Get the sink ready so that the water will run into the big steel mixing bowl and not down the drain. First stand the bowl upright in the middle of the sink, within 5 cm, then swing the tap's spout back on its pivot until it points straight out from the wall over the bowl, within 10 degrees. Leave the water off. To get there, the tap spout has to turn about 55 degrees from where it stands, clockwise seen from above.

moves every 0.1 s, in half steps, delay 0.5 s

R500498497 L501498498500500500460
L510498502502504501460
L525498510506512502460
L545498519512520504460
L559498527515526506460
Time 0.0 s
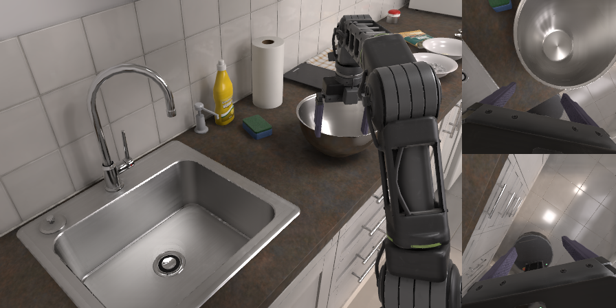C537 R663648444500600500600500504110e674566361 L562648468500600500600500505110e559575383

L569496531515528506460
L574496534517530507463
L574496534518532505500
L573496531518532505500
L564496530517528504500
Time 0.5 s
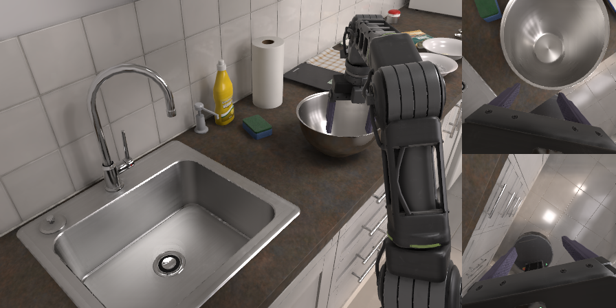C537 R663648444500600500600500504110e674566361 L570648472498600506600502494086e561575383

L559496527514524505500
L547498520512520504500
L532496513509514501500
L517496507504508501500
L506498502
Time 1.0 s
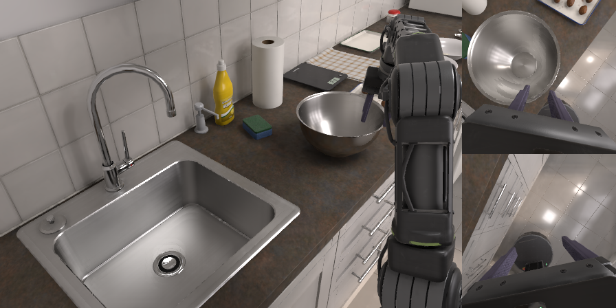C537 R663648444500600500600500505110e674566361 L589647481497597522593511466045e567575384

hold
hold
hold
hold
hold
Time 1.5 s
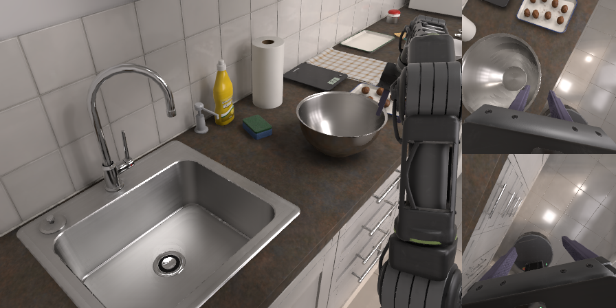C537 R663648444500600500600500505110e674566361 L599647486498595530588516455045e571576386

L498498496
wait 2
L498502499
L498520506
L498540513
L499554519
L498556520502500501460
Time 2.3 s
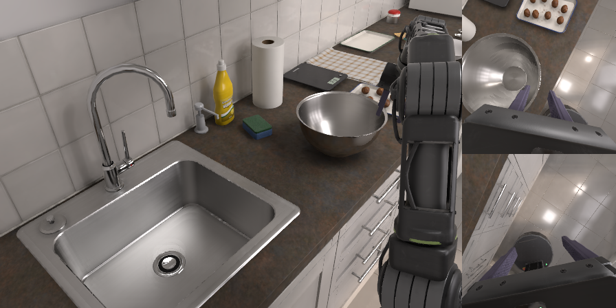C537 R663648444500600500600500505110e674566361 L599647485498595530588516455045e571576386

L499548516502500501460
L499534509500500500460
L499516504501500498460
hold
hold
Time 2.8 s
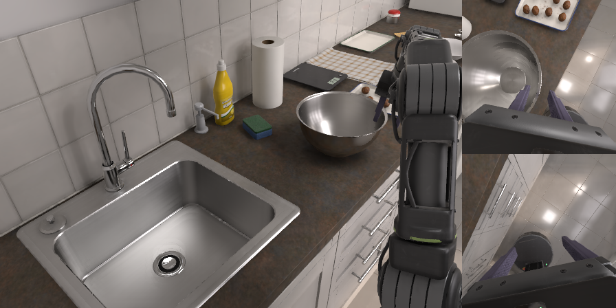C537 R663648444500600500600500505110e674566361 L599655488498595530588516455045e572578389

hold
hold
hold
hold
hold
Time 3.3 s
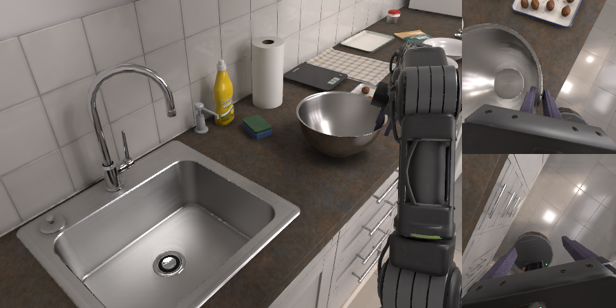C537 R663648444500600500600500505110e674566361 L598663491498595530588517455015e573580392

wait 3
L493474495
L481450489500496500500
L453438480500490500500
L429442470500484503500
L408462460500478503500
L399484456502476504500
L393496457500476503500
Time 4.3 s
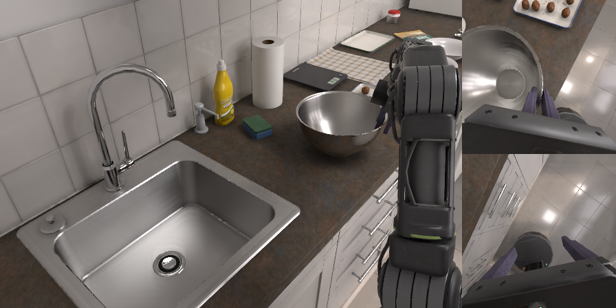C537 R663648444500600500600500505110e674566361 L598659491498595530588516455014e573580392

L396498457500476503500
L396498457500476503500
L397498455500476503500
L396498454500476503500
L396498454500476503500
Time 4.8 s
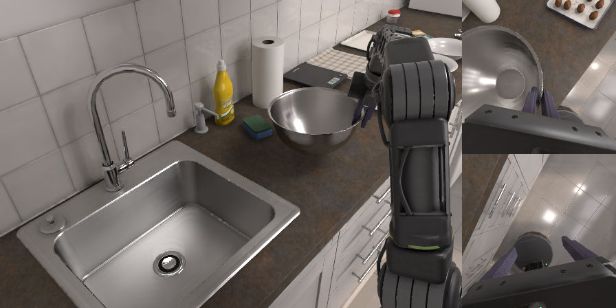C537 R663648444500600500600500505110e674566361 L575650482493595529595516472014e563573381

L396496457499476504500
L396496457499474504500
L397498455499474504500
L397498455500476503500
L396498454500476503500
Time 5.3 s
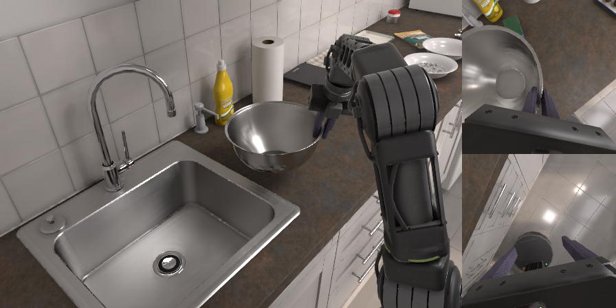C537 R663648444500600500600500505110e674566361 L546650470487595527599515495014e552570369

L397498455499476504500
L399500456499476504500
L400504455498476503500
L402518456499476502500
L407534459500476503500
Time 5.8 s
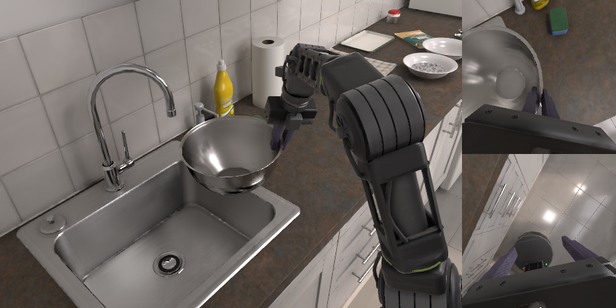C537 R663648444500600500600500505110e674566361 L518651458481595523597515518014e544570361

L418556464499478504500
L433574470498482506500e505508542
L453586477499488504500
L468592483499492504500
L479590488498494503500
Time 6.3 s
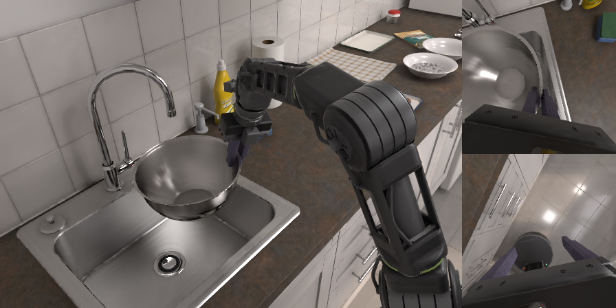C537 R663648444500600500600500505110e674566361 L490655447476596518590515540014e540571359

L490578493498496503500
L496558495498496503500
L500538497
L501516498
hold
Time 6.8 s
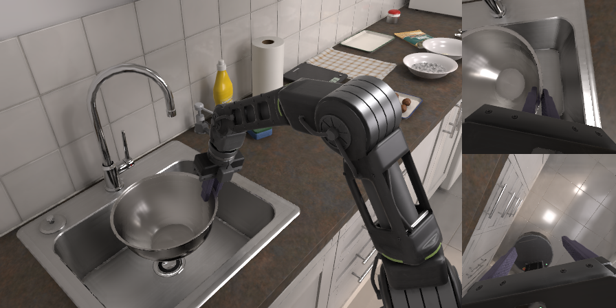C537 R663648444500600500600500505110e674566361 L475678440474595515584515552014e539574369

hold
L501496498498500503500
L501496498
L501508498
L501530498498500506500
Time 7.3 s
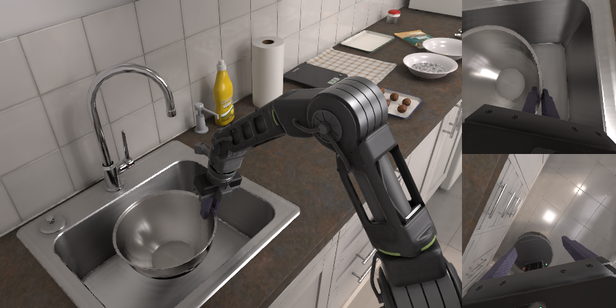C537 R663648444500600500600500505110e674566361 L473690440473595514583516553014e538578377

L501546498
L500550497498500506500
L500542497
L502532497
L502518497498500503500
hold
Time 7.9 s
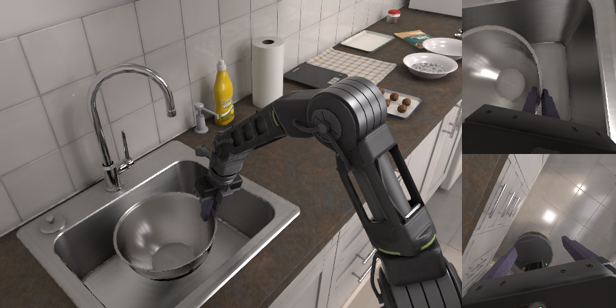C537 R663648444500600500600500505110e674566361 L473694440472595514583517553014e538579379

L500498497
hold
hold
L501498498500500500522
hold
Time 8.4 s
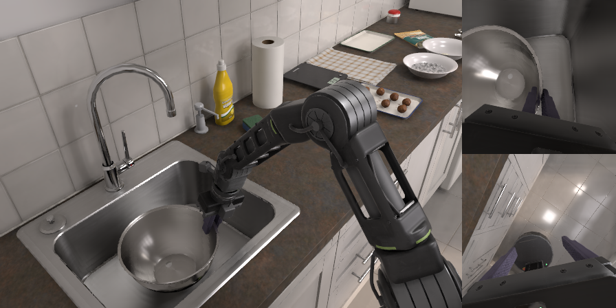C537 R662648444500600500600500505110e674566361 L473705440470595513583519553014e537583386

hold
hold
hold
L501498498
hold
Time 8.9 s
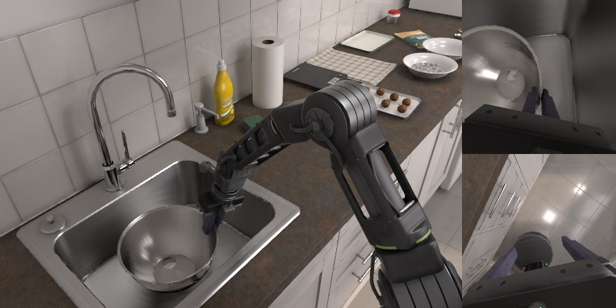C537 R663648444500600500600500505110e674566361 L473705440470595513583519553014e537583386

hold
L504486498502498501500
L511466495503498502500
L520440492505496503500
L524418490504494505500
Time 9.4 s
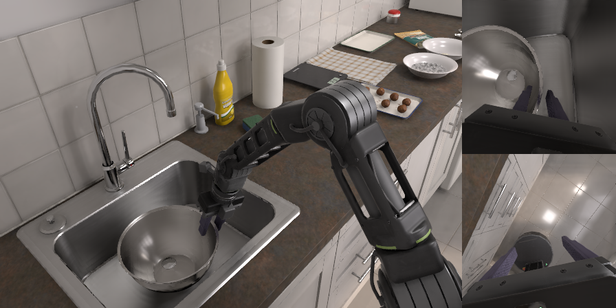C537 R663648444500600500600500505110e674566361 L473705440470595513583519553036e537583386

L523404494507492507524
L516398501511488508500
L505396513513484509500
L492398526515482513500e514482456
L482398536519480515500
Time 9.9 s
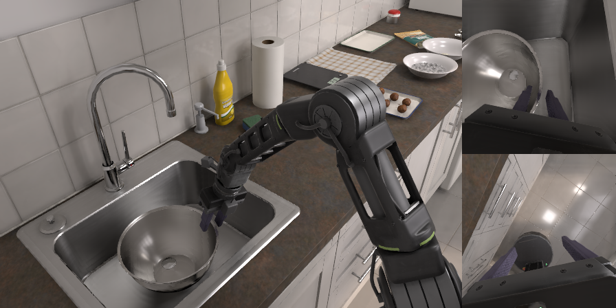C537 R663648444500600500600500505110e674566361 L475698439468594514581519555036e540579381

L476402542520478517500
L471404545522476518500
L468404549522476520500
L471402548522478520500
L472404547522478518500
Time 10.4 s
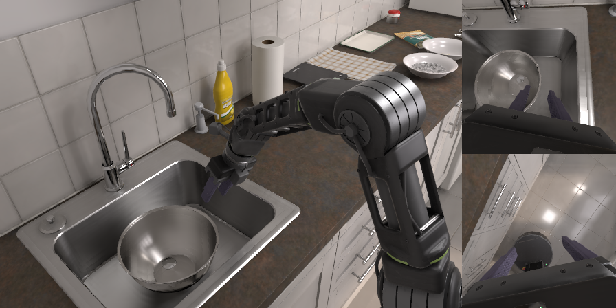C537 R663648444500600500600500505110e674566361 L478671441459589520573519566049e545570364

L471404545522478518500
L469406544522478518500
L475412543520480517500
L478424536519482515500
L482440526515486513500
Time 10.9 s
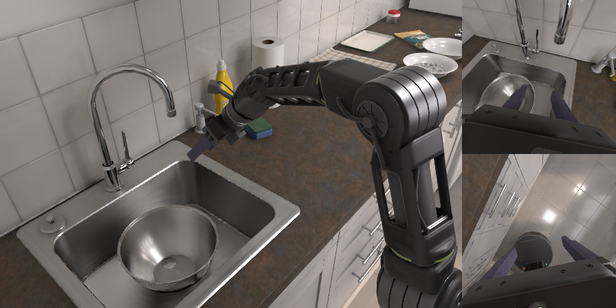C537 R663648444500600500600500504110e674566361 L470645454440576526554514583060e552569366

L487456518510490510500
L493472510505494506500
L498488503503498502500
hold
hold
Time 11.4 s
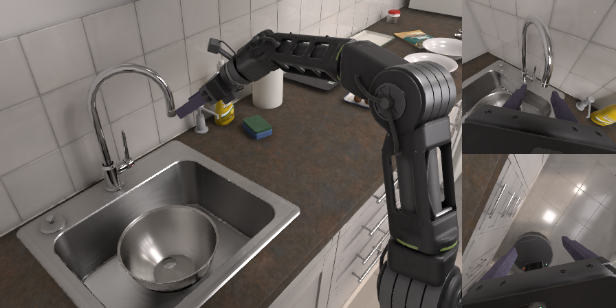C537 R663648444500600500600500505110e674566361 L463621466425561526535503594060e560572378

hold
L482510505500500500491
L460526511
L447536517
L446538518500500500463
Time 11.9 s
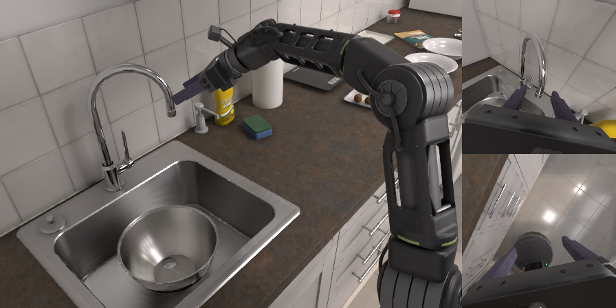C537 R663648444500600500600500505110e674566361 L461615469421556525530500595060e562574382

L456530514
L470520508
L486508502
hold
hold
